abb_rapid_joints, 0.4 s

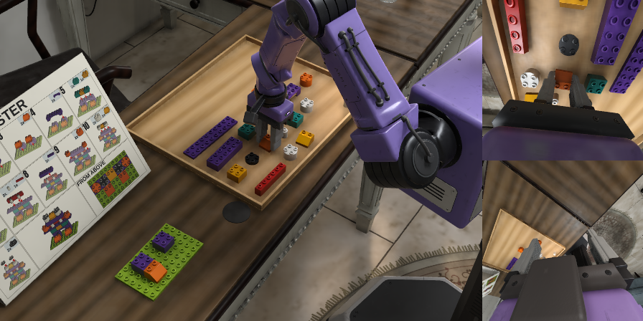R joints 135 30 46 60 91 118 -172, 594 -303 301, 0 0 -100, -52 -85 0, 94. L joints 143 4 15 115 -13 -37 -46, 445 170 26, 0 0 -100, 100 10 0, 30. Torso joints 641. Camera -311 977 1069, 51 -49 -71, -69 -73 0
T_ROB_R: MoveAbsJ [134.5,30.3,45.9,59.6,90.6,117.8,-171.8], vmax, fine, tool0;
T_ROB_R: g_MoveTo 94.0;
T_ROB_L: MoveAbsJ [143.3,3.6,14.6,115.1,-12.8,-36.8,-45.9], vmax, fine, tool0;
T_ROB_L: g_MoveTo 30.4;
Set_torso [640.6];

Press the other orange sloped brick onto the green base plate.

T_ROB_R: MoveAbsJ [134.5,30.2,45.9,59.6,90.6,117.9,-171.8], vmax, fine, tool0;
T_ROB_L: MoveAbsJ [153.0,8.8,8.6,120.4,-9.8,-41.1,-43.1], vmax, fine, tool0;
T_ROB_L: g_MoveTo 1.4;
